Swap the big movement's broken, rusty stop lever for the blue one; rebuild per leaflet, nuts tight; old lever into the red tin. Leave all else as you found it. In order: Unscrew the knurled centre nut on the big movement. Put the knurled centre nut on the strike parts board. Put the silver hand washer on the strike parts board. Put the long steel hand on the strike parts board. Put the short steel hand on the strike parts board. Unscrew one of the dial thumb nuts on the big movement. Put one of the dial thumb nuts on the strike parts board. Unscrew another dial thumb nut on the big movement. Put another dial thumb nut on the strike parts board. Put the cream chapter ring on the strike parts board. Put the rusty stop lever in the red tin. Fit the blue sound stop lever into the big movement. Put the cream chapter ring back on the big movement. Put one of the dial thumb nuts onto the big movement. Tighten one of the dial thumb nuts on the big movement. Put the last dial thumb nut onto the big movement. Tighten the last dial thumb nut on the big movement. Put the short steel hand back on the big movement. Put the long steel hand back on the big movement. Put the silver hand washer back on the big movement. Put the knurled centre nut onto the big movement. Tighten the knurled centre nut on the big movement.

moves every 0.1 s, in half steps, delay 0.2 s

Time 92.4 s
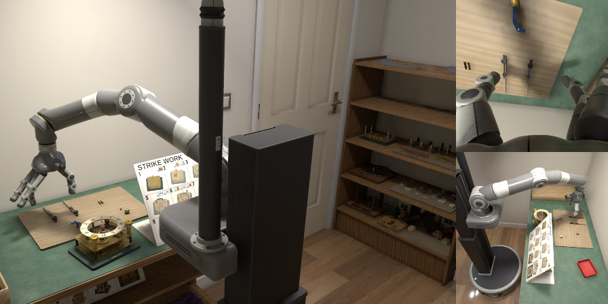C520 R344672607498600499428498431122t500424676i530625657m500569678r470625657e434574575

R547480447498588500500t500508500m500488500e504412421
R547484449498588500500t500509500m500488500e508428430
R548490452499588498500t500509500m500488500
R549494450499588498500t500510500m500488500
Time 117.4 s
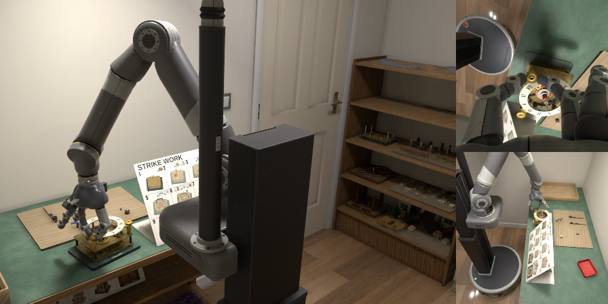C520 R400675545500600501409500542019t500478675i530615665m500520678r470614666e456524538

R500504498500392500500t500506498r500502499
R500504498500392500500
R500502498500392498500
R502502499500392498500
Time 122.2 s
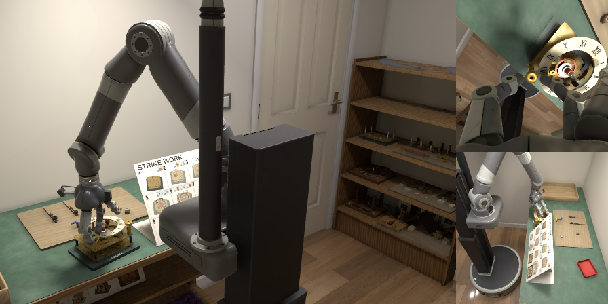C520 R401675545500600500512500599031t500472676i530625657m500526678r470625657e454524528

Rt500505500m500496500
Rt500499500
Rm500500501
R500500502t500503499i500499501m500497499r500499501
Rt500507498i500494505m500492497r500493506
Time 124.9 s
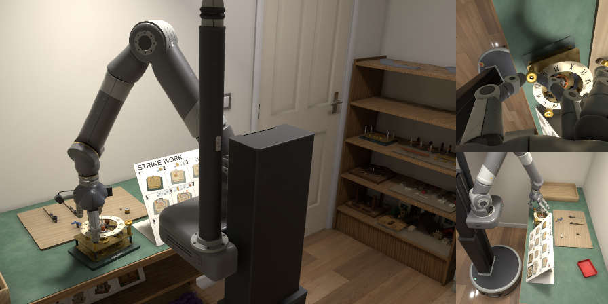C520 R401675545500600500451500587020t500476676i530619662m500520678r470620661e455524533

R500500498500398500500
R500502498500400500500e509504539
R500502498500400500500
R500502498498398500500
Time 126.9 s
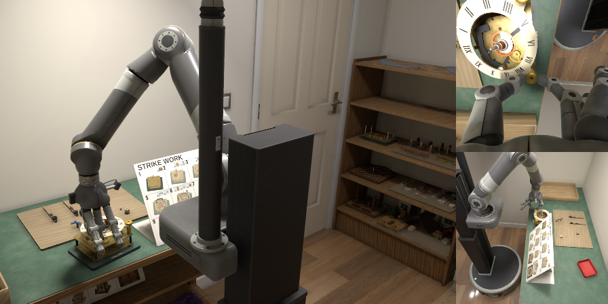C520 R401674545500600500565500424020t500476676i530619662m500520678r470620661e464531564

Ri500504496m500495498r500502499
Rm500496499
Rt500505498i500503498m500497499r500501499
R500500500t500502500i500499501m500499500r500501500
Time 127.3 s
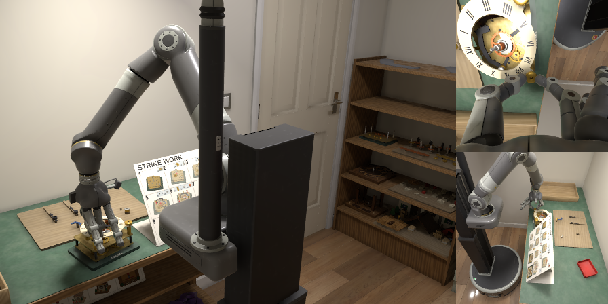C520 R401673545500600500564500423017t500477676i530620660m500517677r470620661e465531564

R500498500500504500500t500499500i500496503m500501500r500499500
R500502498500520500500t500498500m500502500
R500506498500540500500t500496500m500503500r500500501
R498506500500562500500t500495500m500505500r500501500
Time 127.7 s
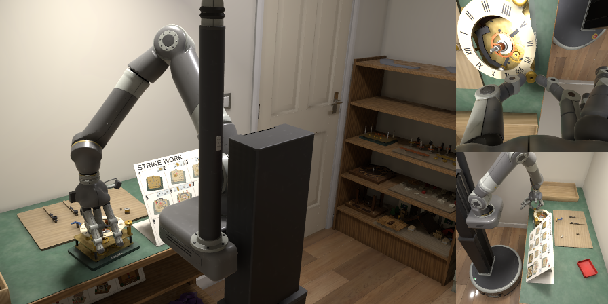C520 R401673545500600500561500421018t500476676i530619661m500518677r470619662e465531564

R498502500500580500500t500494500i500503498m500509501r500503498
R500500500500588500500i500504497m500507501r500504497
R500500500500590500500t500499500i500504497r500503497
R498502500500590500500i500503498
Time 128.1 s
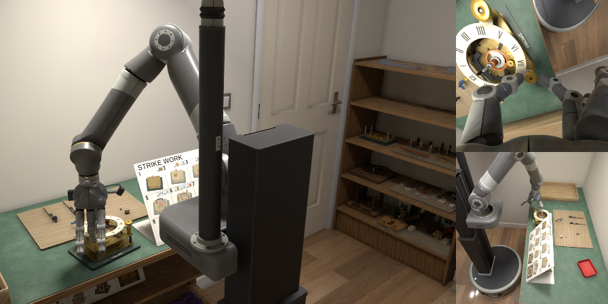C520 R401674545500600500514500401031t500470676i530621660m500524678r470621660e463529559

R498502501500584500500r500502498
R500502502500552500500
hold
hold
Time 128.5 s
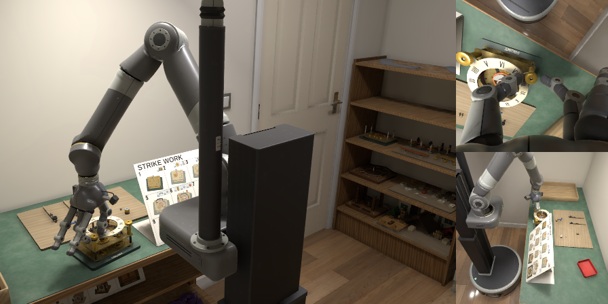C520 R400675545500600500451500413034t500470676i530625657m500527678r470624658e461527553

hold
Rt500506500m500495500
hold
Rt500506500m500495500
Rt500506500m500495500
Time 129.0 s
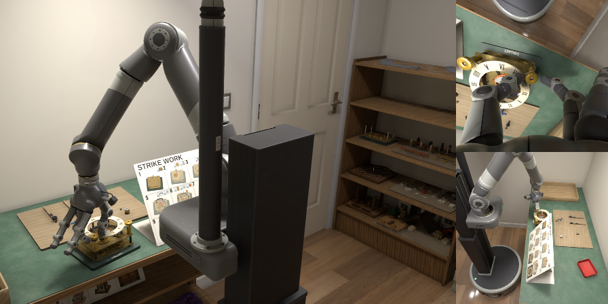C520 R400675545500600500449500414032t500471676i530624657m500526678r470624657e460527553

Rt500506500m500495500
Rt500502499m500497499
Rt500505498i500498502m500493497r500496503
Rt500507497i500493506m500489496r500493506
Ri500491508m500490496r500492506
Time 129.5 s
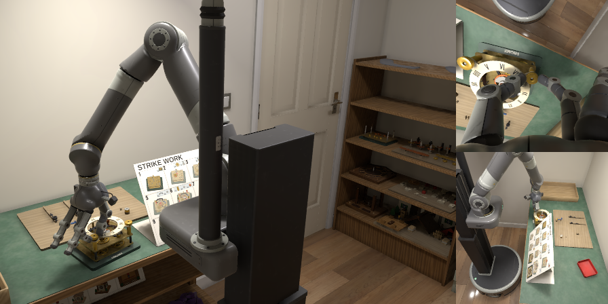C520 R400675545500600500450500414022t500477677i530624657m500522679r470624657e460527553

Rt500508497i500491507m500489496r500492506
Ri500491507r500492506
Ri500494504r500492505
Ri500497502r500492505
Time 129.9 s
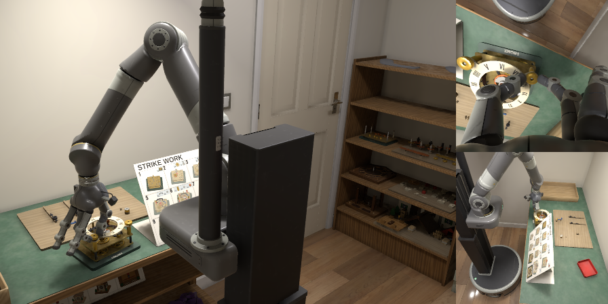C520 R400675545500600500450500414020t500477676i530615665m500521678r470616664e460527553

Ri500502499r500505497
Ri500503498r500505497
Rr500505497
Ri500502499r500505496
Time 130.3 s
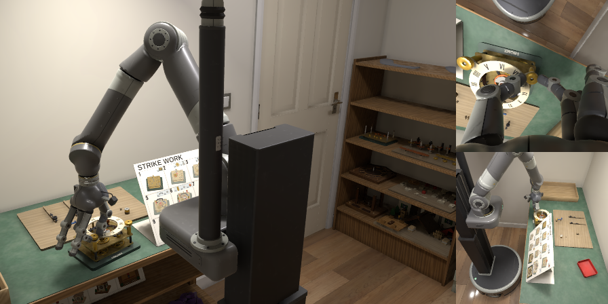C520 R400675545500600500450500414020t500477676i530610669m500521678r470609669e460527553

hold
Rr500505496
Ri500502499r500505496
hold
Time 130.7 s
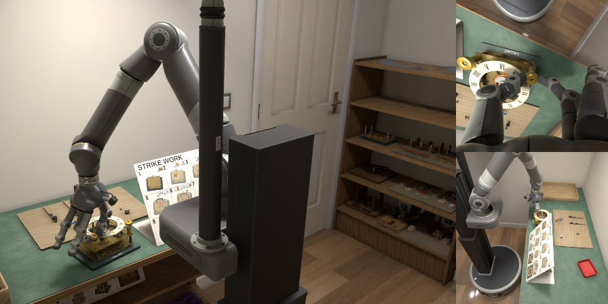C520 R400675545500600500450500414020t500477676i530611668m500521678r470617664e460527553

hold
hold
R500500498500456500500
R502500499500410500500
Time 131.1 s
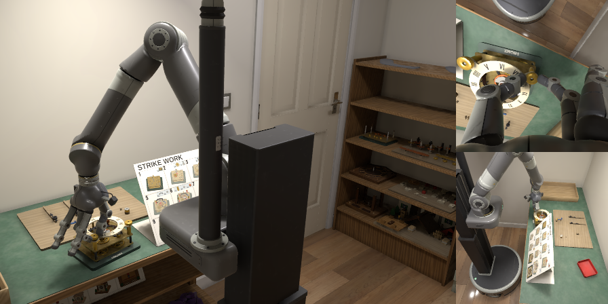C520 R400675545500600500450500414020t500477676i530612668m500521678r470621660e460527553

R502500499500394500500
R502500499500394500500
R502500499500396500500
R502500499500402500500
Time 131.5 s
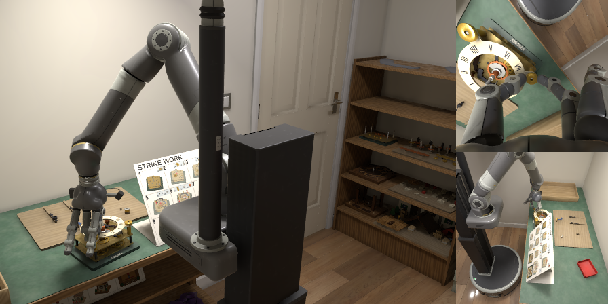C520 R401675545500600500502500400020t500477676i530611668m500520678r470621660e462529557

R502498499500440500500
R502496499500480500500
R502494499
R502494499
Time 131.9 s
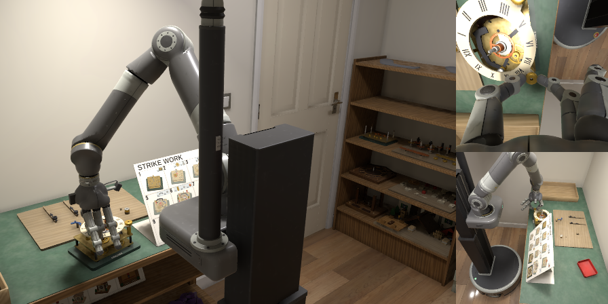C520 R401675545500600500563500423020t500476676i530611668m500520678r470621660e464531564

R502496499
hold
hold
R502488499
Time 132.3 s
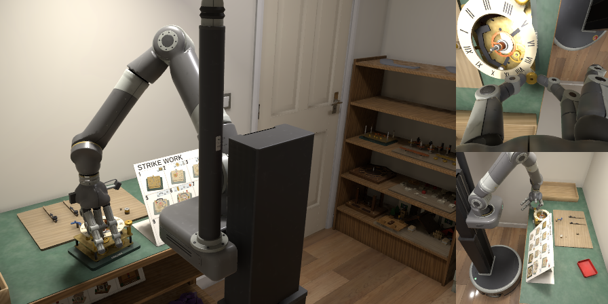C520 R401674545500600500564500423020t500476676i530611668m500520678r470621660e464531563

R500476500500506498500
R488472509500532500500
R473478520500560500500
R461488528500580500500
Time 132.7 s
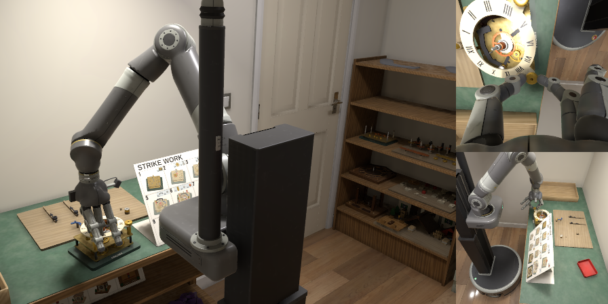C520 R401671545500600500563500422020t500477676i530611668m500520678r470621660e466530563

R456496531500590500500
R457498533500594500500
R457498533500596500500
R456500531500596502500
